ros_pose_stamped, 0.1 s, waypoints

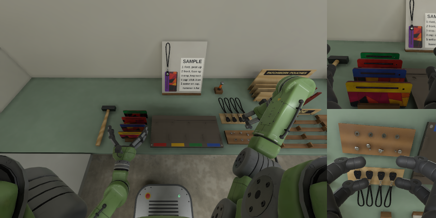R 418 -444 956, 0 0 -100, -10 100 0, 40, tips 18 -28 131, 18 28 131, -18 28 131, -18 -28 131. L 384 165 971, 100 0 0, 0 -100 0, 126, tips 18 84 140, 18 -83 141, -18 -83 141, -18 83 141. Base. Head 0 54. Camera 104 0 1526, 58 0 -81, 0 -100 0
right_pose: {position: {x: 0.4184, y: -0.4439, z: 0.9559}, orientation: {x: 0.048, y: -0.999, z: -0.001, w: 0.002}}
right_gripper: {position: 0.0399}
right_thumb: {thumb_x: 0.0184, thumb_y: -0.0283, thumb_z: 0.1308}
right_index: {index_x: 0.0184, index_y: 0.0276, index_z: 0.1306}
right_middle: {middle_x: -0.0184, middle_y: 0.0276, middle_z: 0.1306}
right_ring: {ring_x: -0.0184, ring_y: -0.0277, ring_z: 0.1306}
left_pose: {position: {x: 0.3844, y: 0.1647, z: 0.9714}, orientation: {x: 0.707, y: 0.000, z: 0.707, w: 0.002}}
left_gripper: {position: 0.1261}
left_thumb: {thumb_x: 0.0184, thumb_y: 0.0844, thumb_z: 0.1403}
left_index: {index_x: 0.0184, index_y: -0.0834, index_z: 0.1409}
left_middle: {middle_x: -0.0184, middle_y: -0.0834, middle_z: 0.1409}
left_ring: {ring_x: -0.0184, ring_y: 0.0833, ring_z: 0.1410}
base: {forward: 0.0000, left: 0.0000, turn_left: 0.000}
head: {pan: 0.001, tilt: 0.950}

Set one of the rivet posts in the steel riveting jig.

right_pose: {position: {x: 0.4157, y: -0.4421, z: 0.9521}, orientation: {x: 0.045, y: -0.999, z: -0.003, w: 0.002}}
right_gripper: {position: 0.0386}
right_thumb: {thumb_x: 0.0184, thumb_y: -0.0258, thumb_z: 0.1308}
right_index: {index_x: 0.0184, index_y: 0.0267, index_z: 0.1306}
right_middle: {middle_x: -0.0184, middle_y: 0.0268, middle_z: 0.1306}
right_ring: {ring_x: -0.0184, ring_y: -0.0268, ring_z: 0.1307}
left_pose: {position: {x: 0.3852, y: 0.1643, z: 0.9711}, orientation: {x: 0.706, y: -0.001, z: 0.708, w: 0.003}}
left_index: {index_x: 0.0184, index_y: -0.0836, index_z: 0.1408}
left_middle: {middle_x: -0.0184, middle_y: -0.0836, middle_z: 0.1408}
left_ring: {ring_x: -0.0184, ring_y: 0.0835, ring_z: 0.1408}
base: {forward: 0.0002, left: 0.0001, turn_left: 0.000}
head: {pan: 0.005, tilt: 0.949}
